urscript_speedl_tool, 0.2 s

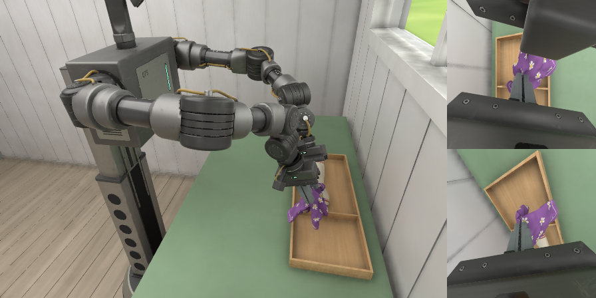R 212 570 611, 40 91 -7, -82 39 42, 2. L 242 569 671, 15 84 -52, -82 40 41, 2. Base. Camera 746, -4 53 85, 100 7 0

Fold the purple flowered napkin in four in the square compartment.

speedl(in_tool([0.024, -0.139, 0.078, 0.28, -0.09, -0.32]), a=5) # right
rq_move(249) # right
speedl(in_tool([-0.017, -0.115, 0.073, 0.41, -0.05, -0.09]), a=5) # left
rq_move(249) # left
set_base([0.000, 0.000, 0.00])
